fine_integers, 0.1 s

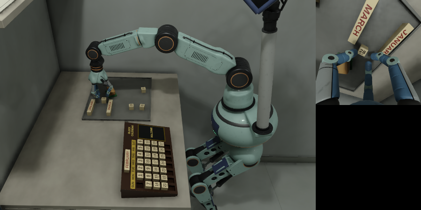R 634 -113 58, 0 0 -100, 100 -2 0, 29, tips 0 -38 147, 13 8 147, -13 8 147. Base. Camera 443 1186 960, -7 -80 -60, -100 7 2
63375,-11336,5793,22371,22030,11,2936,0,-3757,14652,1282,751,14669,-1343,795,14684,0,0,0

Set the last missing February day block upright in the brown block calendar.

63360,-11391,4397,22377,22016,20,2948,0,-3802,14645,1282,782,14667,-1348,812,14688,-6,17,0
